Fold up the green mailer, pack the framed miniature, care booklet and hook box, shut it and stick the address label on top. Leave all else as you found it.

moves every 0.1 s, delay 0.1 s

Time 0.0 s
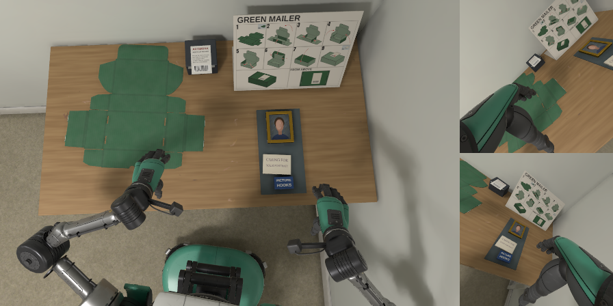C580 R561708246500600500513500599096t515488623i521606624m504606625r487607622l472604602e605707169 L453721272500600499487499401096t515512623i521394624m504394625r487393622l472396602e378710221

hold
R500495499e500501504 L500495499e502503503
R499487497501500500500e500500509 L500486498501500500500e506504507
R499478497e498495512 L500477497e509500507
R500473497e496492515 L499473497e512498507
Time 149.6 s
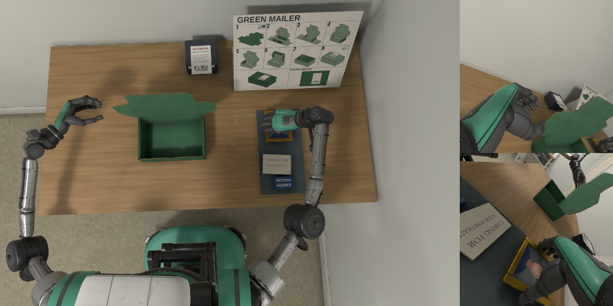C580 R548771323500598517400500497096t515490624i521601625m504602625r487602622l473595607e558728238 L394738327593531518518503402031t515477625i521430625m504430626r487429622l472428609e344746213

R486460497e506487498
R472470494t500529504r501494501
R456482490
R443491487
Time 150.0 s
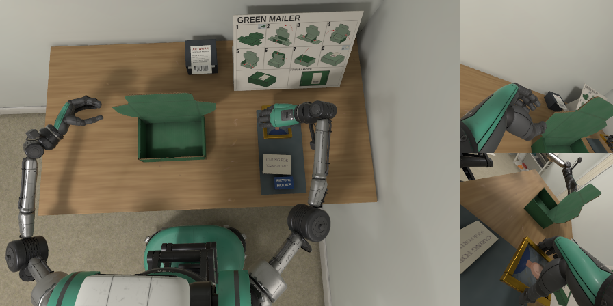C580 R542755321500598518400500497096t515490624i521601625m504602625r487602622l473595607e560724237 L394738327593531518518503402031t515477625i521430625m504430626r487429622l472428609e344746213

R438495485
R436497485500499501500e499508499
R436498485e495506503
R436497486e491506507
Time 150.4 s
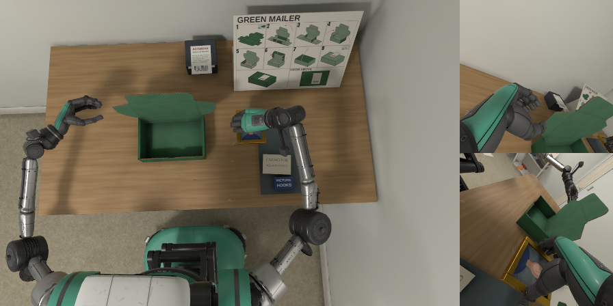C580 R517753316500598517400501497096t516490624i521601625m504602625r488602622l473596607e561728235 L394738327593531518518503402031t515477625i521430625m504430626r487429622l472428609e344746213

R437497486e488505509
R439497486
R440497486t499528504m500493501
R441499487
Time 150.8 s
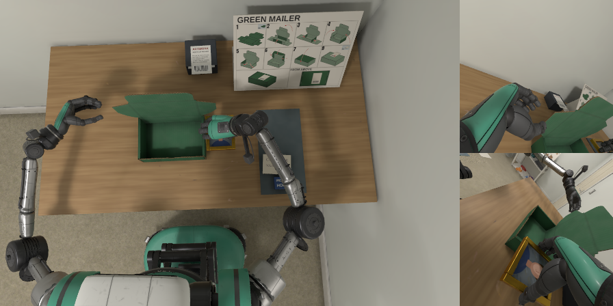C580 R491752310500598517400501496096t516490624i521601625m504602625r488602622l473596607e556730238 L394738327593531518518503402031t515477625i521430625m504430626r487429622l472428609e344746213

R444500490
R448503494
R452507498
R456510501e474501514
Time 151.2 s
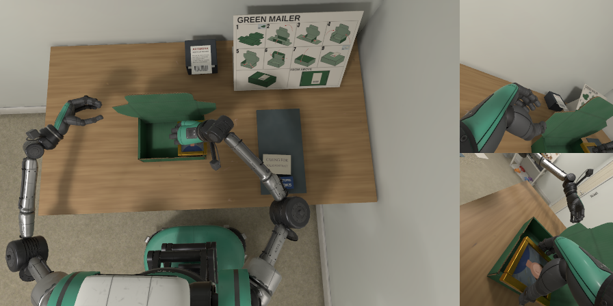C580 R467753306500599517400501496096t515490624i521601625m504602625r488601622l473596607e546732245 L394738327593531518518503402031t515477625i521430625m504430626r487429622l472428609e344746213

R459512504
R470510504
R485504502
hold
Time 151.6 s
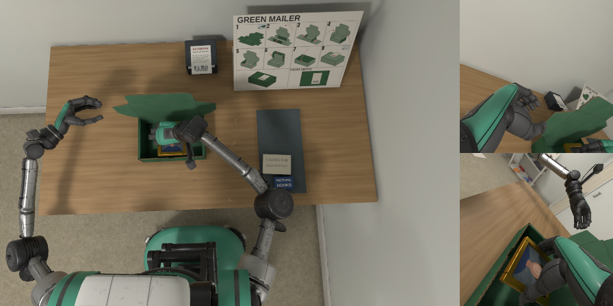C580 R450757307500599517400501496096t515490624i521601625m504602625r488601622l473596607e535733250 L394738327593531518518503402031t515477625i521430625m504430626r487429622l472428609e344746213

hold
hold
Rt498527504r500494501
R500502500500499500500
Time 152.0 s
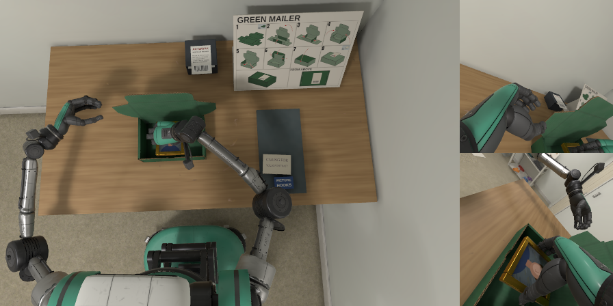C580 R450757307500598517400500496096t515490624i521601625m504602625r488601622l473596607e535733251 L394738327593531518518503402031t515477625i521430625m504430626r487429622l472428609e344746213

R501510505500498500500
R501521509500498500500t502519500i500491501m500496500r500499500l499500500
R500530508t502511499i500495500m500497500r500499500
R500530503500499500500t501480497i500508498m500500499r500499499
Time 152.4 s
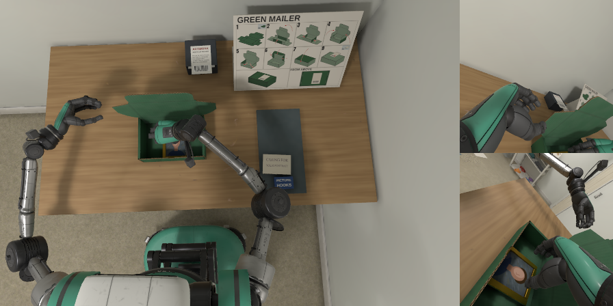C580 R450762309499598517400500494058t514517628i521586628m504595626r488596623l473596607e533734250 L394738327593531518518503402031t515477625i521430625m504430626r487429622l472428609e344746213

R500517500t500477497
Rt500491497i500498498m500489499r500489500l500492502
Rt500499498i500497499m500494500r500494500l500496501
Rt500497499i500503499m500501500r500501500l500503499
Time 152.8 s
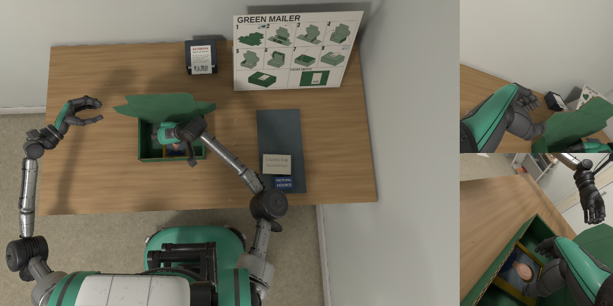C580 R450770310499598517400500493073t515503625i521591626m504592625r488593622l472592608e533737249 L394738327593531518518503402031t515477625i521430625m504430626r487429622l472428609e344746213

Rt500492500i500508500m500508500r500507499l500506498
Rl499507498
R500502500l499504499
R500511500
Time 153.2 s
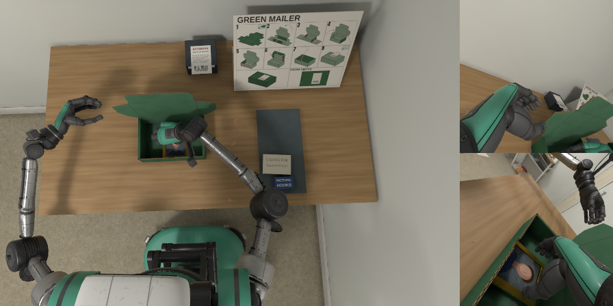C580 R450770310499598517400500493079t515500624i521594625m504594625r488594621l473593608e533737249 L394738327593531518518503402031t515477625i521430625m504430626r487429622l472428609e344746213

R500519500t500497500i500503500m500503500r500504500l500504498 L500500500
R500519500t500492499i500506500m500509500r500509500l500507496
R500513500t500487498i500513498m500514499r500511499l500508496
R502513500t501484495i500514496m500515497r500514497l500511494
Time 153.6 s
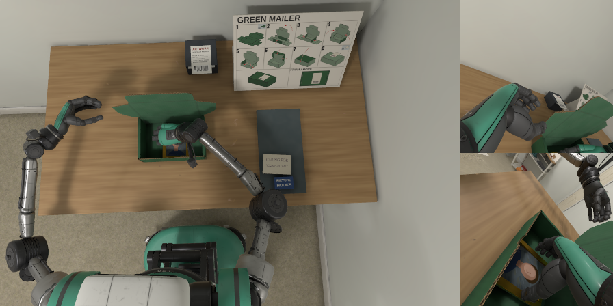C580 R449774310499598518400500493087t514496624i521597625m504598625r488598621l472598606e532739249 L394738327593531518518503402031t515477625i521430625m504430626r487429622l472428609e344746213

Rt502483493i500510496l500509495
Rt504488494i500505497
R501500501t502496497
R500495499t500502501
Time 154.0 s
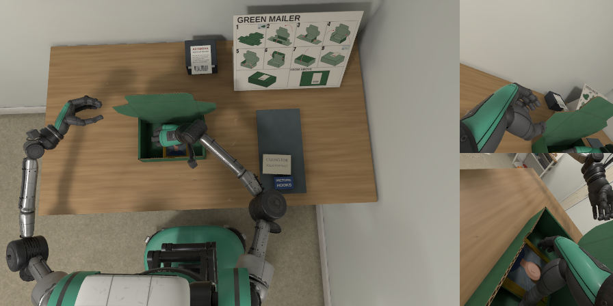C580 R450778310500598517400501493096t515477618i521611621m504612622r488612619l472609599e532741248 L394738327593531518518503402031t515477625i521430625m504430626r487429622l472428609e344746213

R499490499t499505502
R500480499t500505502
R500470497t500501500i500497502m500496502r500497502l500497502
R501461493t500505503i500492504m500490503r500492503l500493505
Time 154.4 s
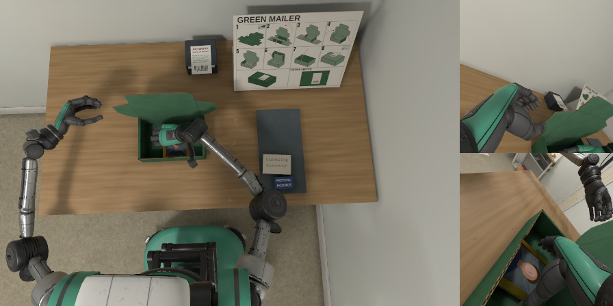C580 R450773310499598517400500493096t515480619i521612621m504613622r488612618l472610598e533739249 L394738327593531518518503402031t515477625i521430625m504430626r487429622l472428609e344746213

R503458489500502500500t500510505i500489505m500487503r500488503l500491506
R512462488499507501500t500513505i500489503m500490501r500490502l500492505
R525471488498513501500t500507502i500497501m500496500l500498501e529490491
R542481488498521502500i500497500m500498500l500498501
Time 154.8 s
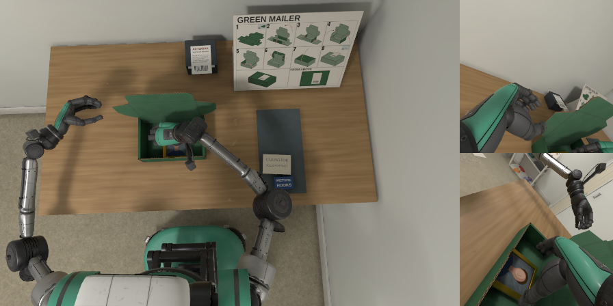C580 R452757306499598517400499498096t515489623i521601626m504600625r488601622l472601604e537734249 L394738327593531518518503402031t515477625i521430625m504430626r487429622l472428609e344746213

R554490488497528502500t500499500r500499500
R561496488496532502500t500503500
R564497489497533502500t500507501m500499500
R565498489497534502500t500504500
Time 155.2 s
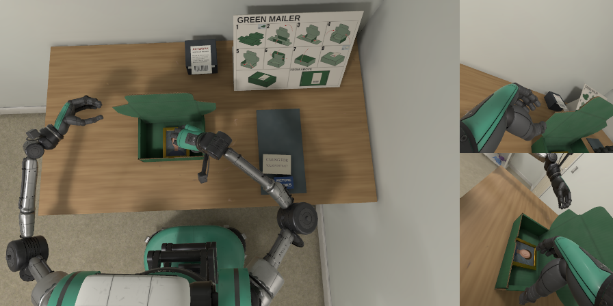C580 R473752301502599514406497535092t515491624i521598626m504599625r488599622l473598606e556733238 L394738327593531518518503402031t515477625i521430625m504430626r487429622l472428609e344746213

R565498489496534503500
R565498489496534503500e536476452
R564499489496534502500t500499500
R562500489497533502500
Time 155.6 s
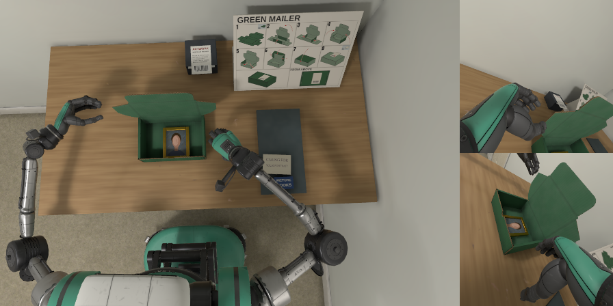C580 R500751296503600508435495576088t515496624i521598626m504598625r488599622l473598606e574726218 L394738327593531518518503402031t515477625i521430625m504430626r487429622l472428609e344746213

R558503489497530502500
R551508491497526502500
R543514493497523501500
R535520494498519501500
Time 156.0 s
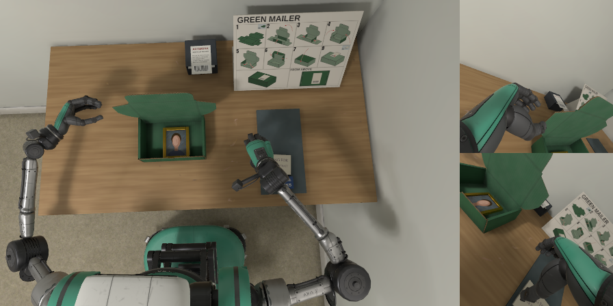C580 R524753291501600503474497596088t515495624i521598626m504598625r488599622l473598606e582714199 L394738327593531518518503402031t515477625i521430625m504430626r487429622l472428609e344746213

R529524495499515500500
R525527495499513500500
R522525496499511501500
R514515497499507500500
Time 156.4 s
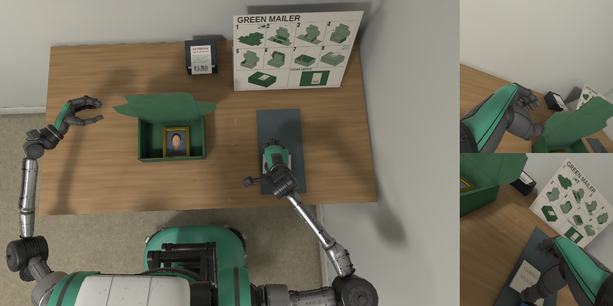C580 R537763289500600501498499600088t515495624i521598626m504598625r488599622l473598606e583709192 L394738327593531518518503402031t515477625i521430625m504430626r487429622l472428609e344746213

hold
hold
hold
hold
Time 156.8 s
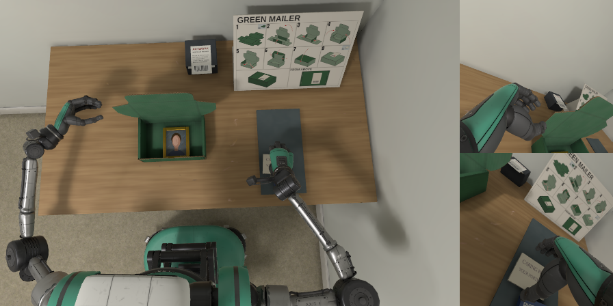C580 R541767288500600500504500600088t515495624i521598626m504598625r488599622l473598606e583708191 L394738327593531518518503402031t515477625i521430625m504430626r487429622l472428609e344746213

hold
Rt500499500i500501500m500501500r500498500
Rt500497500i501504500m501503500r500477497l500491503
Rt500494499i502506499m502506500r501449479l503463501
R500500500t500494499i503506499m502507500r502446454l507443479
Ri502503499r502466449l506452454
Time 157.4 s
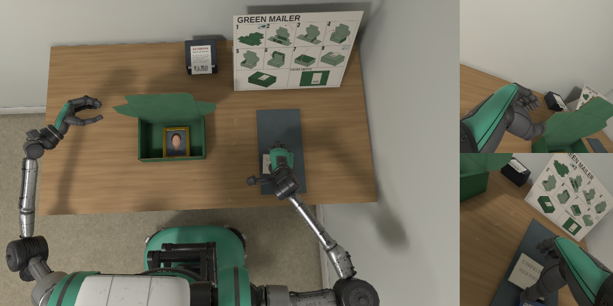C580 R541766288500600500504500600095t515492624i522603625m505601625r488574618l473585610e583708191 L394738327593531518518503402031t515477625i521430625m504430626r487429622l472428609e344746213

Rl503478455
hold
Rm500501500r500501497l500503492
R500501500t500503501i500494501m500497500r500500499l500501496
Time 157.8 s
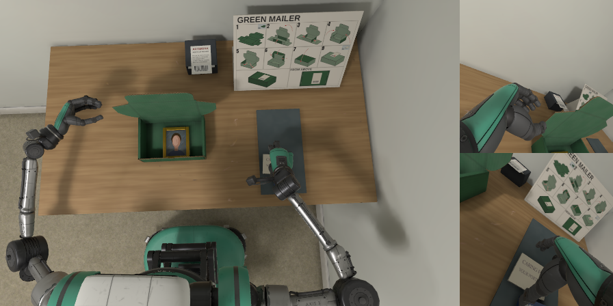C580 R541767288500600500504500600096t515488623i524606624m506606625r490540568l479538563e583708191 L394738327593531518518503402031t515477625i521430625m504430626r487429622l472428609e344746213

R499507500t500504501i500492501m500495500r500500499
R498512500t500504501i500494501
R498515499500499500500t500505501i500498500m500495500
R498515499t500505501i500498500m500498500
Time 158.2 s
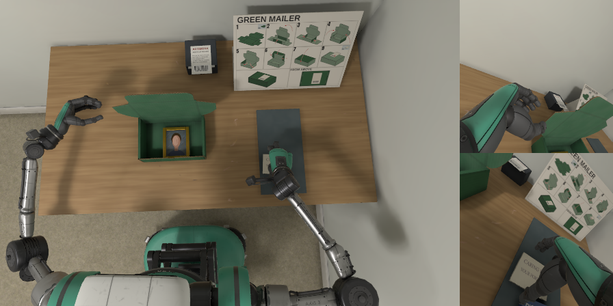C580 R541769289500600500504500600093t515492624i524598625m506602625r490540566l479539560e583709191 L394738327593531518518503402031t515477625i521430625m504430626r487429622l472428609e344746213

R499513499t500508502i500496501m500497501r500500497l501501498
R499510500t500501500i500499500m500499500r500501500l500501500
R499509499i500502500r500500501
R499508499l500500501
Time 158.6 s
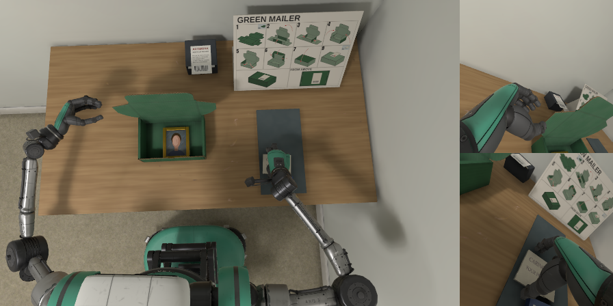C580 R540775288500600500503500600084t515498626i524596626m506598626r490540565l479539558e583710192 L394738327593531518518503402031t515477625i521430625m504430626r487429622l472428609e344746213

R500506500
R500504500
R500504500
hold
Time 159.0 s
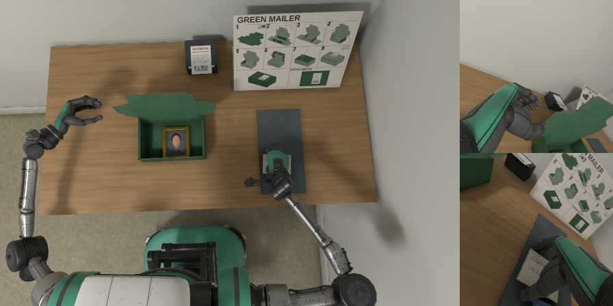C580 R540777288500600500503500600088t515495625i524599626m506598625r490540566l479539559e583711193 L394738327593531518518503402031t515477625i521430625m504430626r487429622l472428609e344746213

hold
R500503499m501499501
Rt500505500i500495500m500493501
Rt500511500i500489500m500488501
Rt500511500i500489500
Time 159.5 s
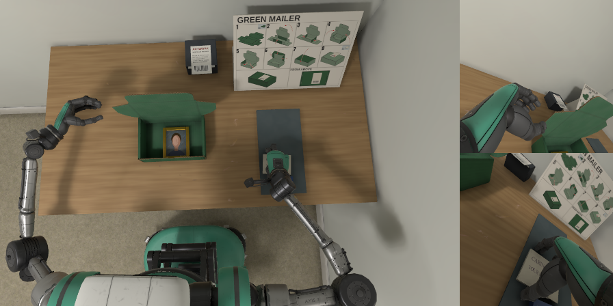C580 R540777289501600501503499600084t515498625i524595626m506597625r490540566l479539559e583711193 L394738327593531518518503402031t515477625i521430625m504430626r487429622l472428609e344746213

Rt500500499i500501500m500498500
R500503498t500504500i500501500m500496500r500501498l500500499
Rt500505501i500499500m500496500r500500497l501500497
Rt500507501i500496500m500494500
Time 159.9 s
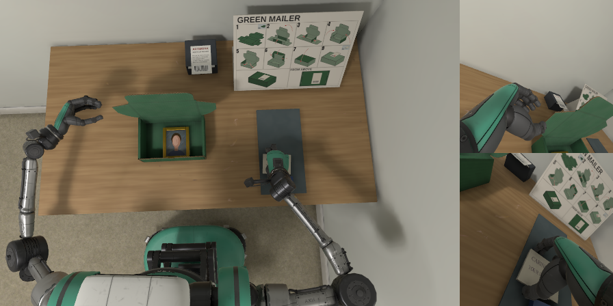C580 R540777289501600501503499600075t515503624i524591626m506594625r490540565l479539559e583711193 L394738327593531518518503402031t515477625i521430625m504430626r487429622l472428609e344746213

Rm500493500r500500497
Rr500500497l500500498
Rm500496500r500500497l500500498
Ri500497500r500500497l500500498
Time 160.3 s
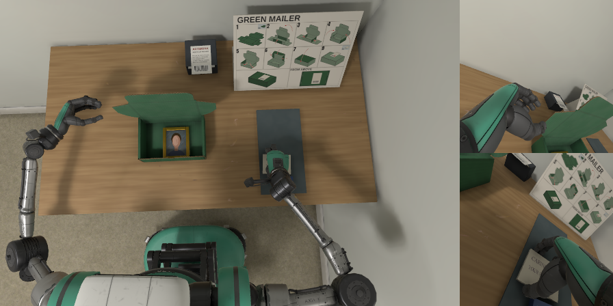C580 R540777289500600500503500600072t515504625i524590626m506592625r490540562l479539556e583711193 L394738327593531518518503402031t515477625i521430625m504430626r487429622l472428609e344746213

Rl500501498
hold
Rt501506500r500501498l500501498
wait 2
Ri499496500r499501499
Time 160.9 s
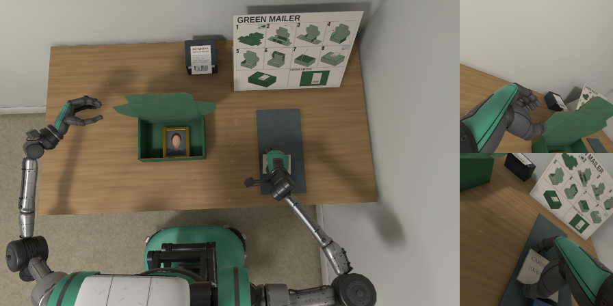C580 R540777289500600500503500600072t515504625i524590625m506591625r490541558l478541552e583711193 L394738327593531518518503402031t515477625i521430625m504430626r487429622l472428609e344746213

hold
hold
hold
R500501499
R500493499
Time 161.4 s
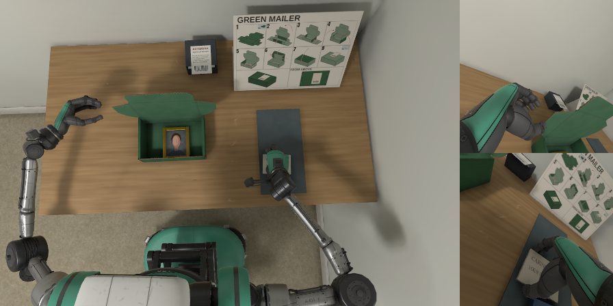C580 R540777289500600500503500600072t515504625i524590625m506591625r490541558l478541552e583711193 L394738327593531518518503402031t515477625i521430625m504430626r487429622l472428609e344746213

R500482499
R500470500t500507500i500495500m500497500r500501500
R500463500500499500500
R496459501500497501500m500496500
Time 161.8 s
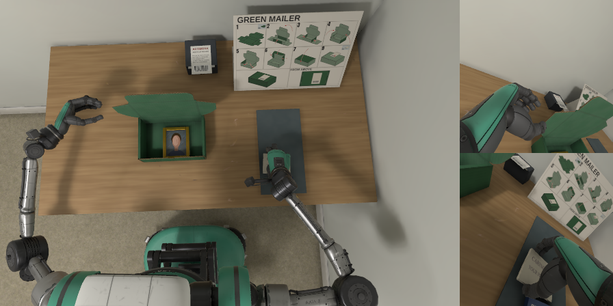C580 R540770288500600500503500600070t515505625i523590625m506589625r490542557l478541552e583709192 L394738327593531518518503402031t515477625i521430625m504430626r487429622l472428609e344746213

R490459502500494501500
R477468504500485500500t500506500i500496500m500495500l500501500
R463480505500475500500t500498500i501500500m500500501r500498507l500498507
R460491506500474500500m500501500
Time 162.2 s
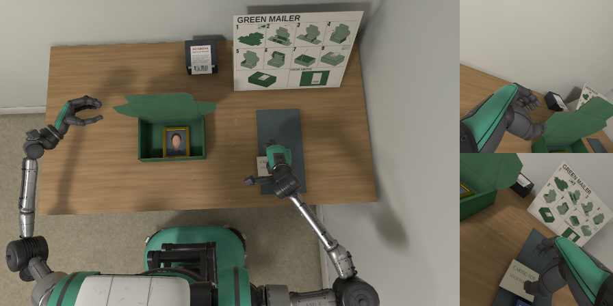C580 R535755289500600500492500600058t515512625i523585625m506585625r490542558l478541552e583709193 L394738327593531518518503402031t515477625i521430625m504430626r487429622l472428609e344746213

R476497504500485500500i500501500r500499506
R492500501500495500500r500500502l501500502
Rr500500502
hold
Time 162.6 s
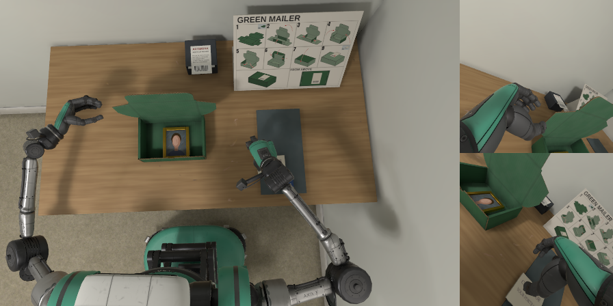C580 R524752291501600500468500595061t515509625i524585625m506586625r490540565l478539559e582715199 L394738327593531518518503402031t515477625i521430625m504430626r487429622l472428609e344746213

hold
R503501499500501500500t500499500i500501500
R517508495500508500500t500493500i500506500m500506500
R531516491500515500500t500488500i500512500m500512500
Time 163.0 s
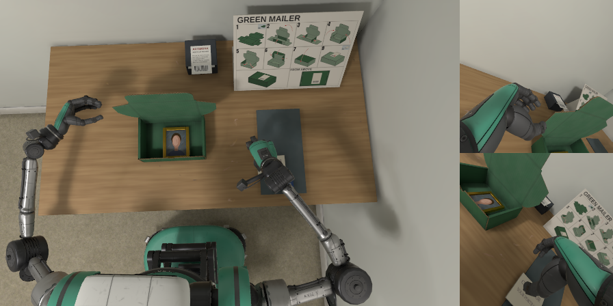C580 R525752290500600500468500595062t515509625i524585625m506586625r490540566l479539559e582714199 L394738327593531518518503402031t515477625i521430625m504430626r487429622l472428609e344746213

R534520490500517500500t500488500i500512500m500512500
R529521491500514500500i500507500
R518521494500509500500
R509521497500505500500
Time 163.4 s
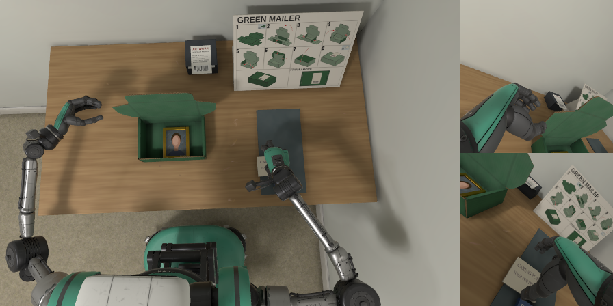C580 R537760287500600500489500599087t515496625i524598625m506598625r490540566l479539559e583705189 L394738327593531518518503402031t515477625i521430625m504430626r487429622l472428609e344746213

R503521499
R501520499
R500513499
hold
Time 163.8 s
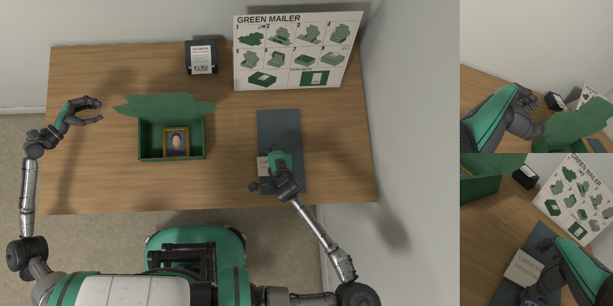C580 R540769286500600500494500600088t515495625i524598625m506598625r490540566l479539559e583705189 L394738327593531518518503402031t515477625i521430625m504430626r487429622l472428609e344746213

R500500500
hold
R500501500
R500509500
R500517500
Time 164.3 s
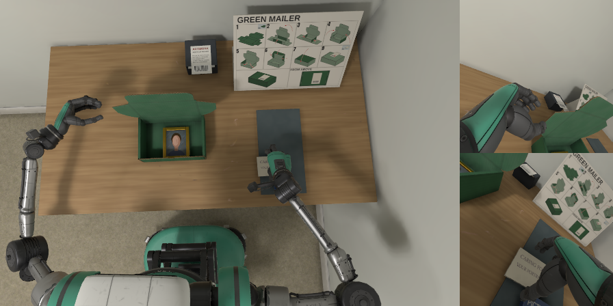C580 R540771286500600500494500600088t515495625i524598625m506598625r490540566l479539559e583706189 L394738327593531518518503402031t515477625i521430625m504430626r487429622l472428609e344746213

R500516501
R500510501t500502500i500497500m500497500
R500507500t500507500i500492500m500491500
R500505499t500511500i500488500m500487500
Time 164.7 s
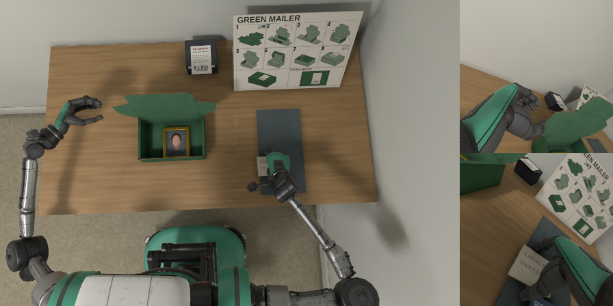C580 R540777287500600500494500600085t515497625i524596626m506597625r490540566l479539559e583708191 L394738327593531518518503402031t515477625i521430625m504430626r487429622l472428609e344746213

R500504499t500510500i500496500
Rt500503500i500495500m500494501
Rt500499500i500501500m500495501
Rt500503500i500498500m500498500
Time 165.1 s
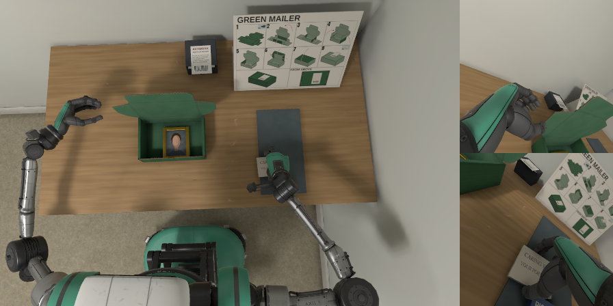C580 R540777287500600501494499600073t515502625i524589625m506590625r490540566l479539559e583708191 L394738327593531518518503402031t515477625i521430625m504430626r487429622l472428609e344746213

Rt500508500i500497500m500497500r500500497l500500498
Rm500497500
Ri500496500m500496500r500500497l501500497
Ri499495500m500494500r500500497l501501497
hold
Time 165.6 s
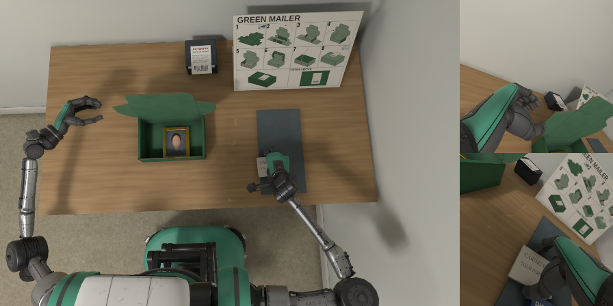C580 R540777287500600501494499600072t515503624i524588625m506590625r490540563l479539557e583708191 L394738327593531518518503402031t515477625i521430625m504430626r487429622l472428609e344746213

Rr500500497l500500498
Rt501508500r500500497l500500498
hold
hold
R500498499i500495500r500501499l500501499
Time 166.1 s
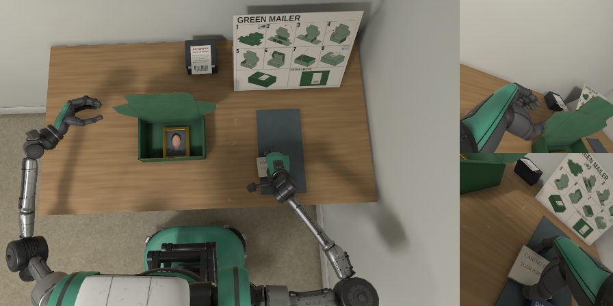C580 R540777287500600501494499600071t515503624i524588625m506589625r490540559l479540554e583708191 L394738327593531518518503402031t515477625i521430625m504430626r487429622l472428609e344746213

R500492499
R500483500
R500474500t500509501r500501499l500501499
R500464500
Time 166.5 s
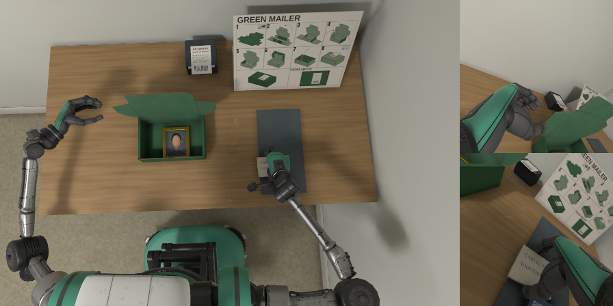C580 R540774287500600500494500600070t515503624i524588625m506588625r490541558l478541553e583707190 L394738327593531518518503402031t515477625i521430625m504430626r487429622l472428609e344746213

R499458500500499500500
R490459502500493500500
R478466505499486500500
R462479510499477501500
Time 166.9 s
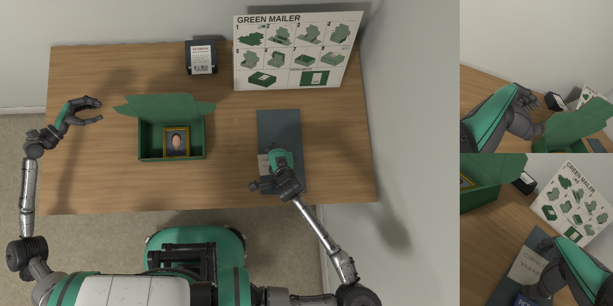C580 R538758287500600501490499599070t515503625i524588625m506588625r490542558l478541552e583704188 L394738327593531518518503402031t515477625i521430625m504430626r487429622l472428609e344746213

R449490513500469501500
R441496515500464500500e487543550
R439497515500463500500
R438497515500462500500
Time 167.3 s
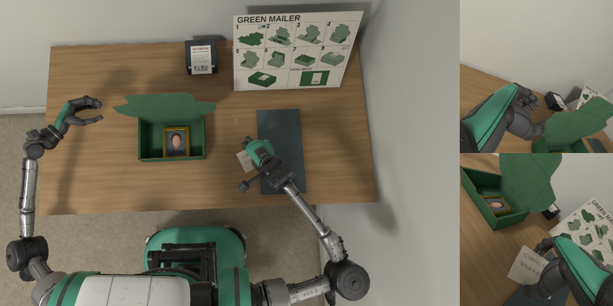C580 R519752292500600500451500587070t515503625i524588625m506588625r490542558l478541552e580719204 L394738327593531518518503402031t515477625i521430625m504430626r487429622l472428609e344746213

R439498514500462501500
R439498514501463501500
R440498514501464501500
R441498513501466500500
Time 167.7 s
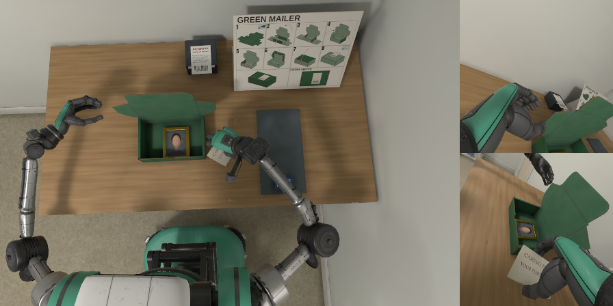C580 R493751298500600499412500548070t515503625i524588625m506588625r490542558l478541552e565732228 L394738327593531518518503402031t515477625i521430625m504430626r487429622l472428609e344746213

R444499512501469500500
R450502510501476501500
R456505508500483501500
R462507507500490500500e468496517
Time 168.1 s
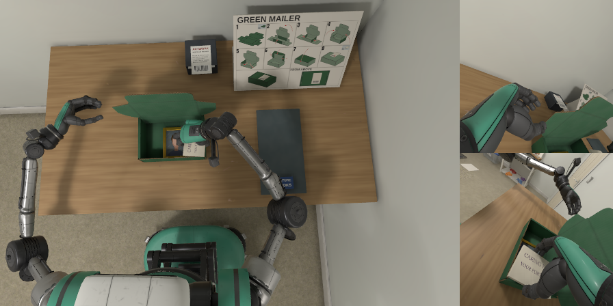C580 R470751303500600500400500505070t515503625i524588625m506588625r490542558l478541552e544733246 L394738327593531518518503402031t515477625i521430625m504430626r487429622l472428609e344746213

R465508506501495500500e474497512
R468509505e478500508
R471509504
R483506502
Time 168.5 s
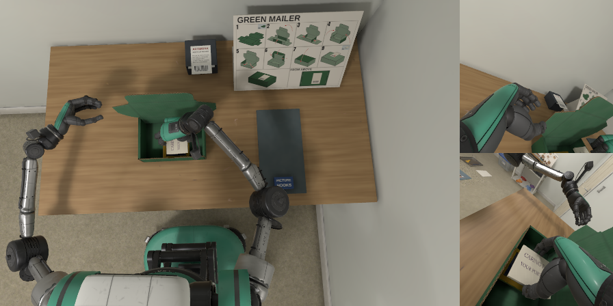C580 R454755306500600499400500495070t515503625i524588625m506588625r490542558l478541552e531732252 L394738327593531518518503402031t515477625i521430625m504430626r487429622l472428609e344746213

R494502500
hold
hold
R499511504500501500500
